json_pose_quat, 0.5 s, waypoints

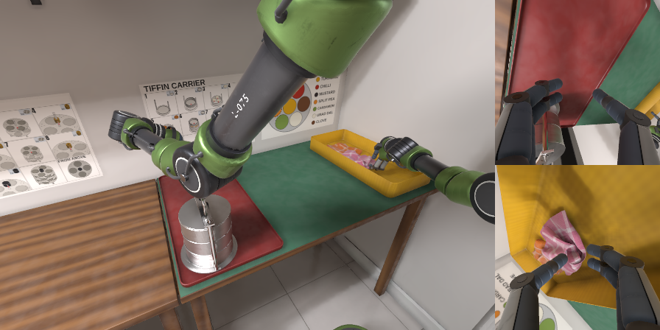R 501 -431 63, 53 -24 -81, -61 56 -56, 28, tips 0 -23 145, 12 22 146, -12 22 146. L 630 331 173, 1 -37 -93, 34 -87 35, 45, tips 0 32 146, 12 -30 147, -12 -30 147. Base. Camera -85 400 570, 80 -33 -50, -40 -92 -4
{"right": {"position": [0.501, -0.431, 0.063], "rotation": [0.195, -0.408, 0.861, -0.234], "gripper": 0.028, "thumb": [0.000, -0.023, 0.145], "index": [0.012, 0.022, 0.146], "middle": [-0.012, 0.022, 0.146]}, "left": {"position": [0.630, 0.331, 0.173], "rotation": [0.187, 0.967, 0.172, -0.030], "gripper": 0.045, "thumb": [0.000, 0.032, 0.146], "index": [0.012, -0.030, 0.147], "middle": [-0.012, -0.030, 0.147]}, "base": [0.000, 0.000, 0.000]}

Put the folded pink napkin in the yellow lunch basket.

{"right": {"position": [0.514, -0.440, 0.125], "rotation": [0.173, -0.595, 0.691, -0.373], "thumb": [0.000, -0.024, 0.146], "index": [0.012, 0.022, 0.147], "middle": [-0.012, 0.023, 0.146]}, "left": {"middle": [-0.012, -0.031, 0.147]}}
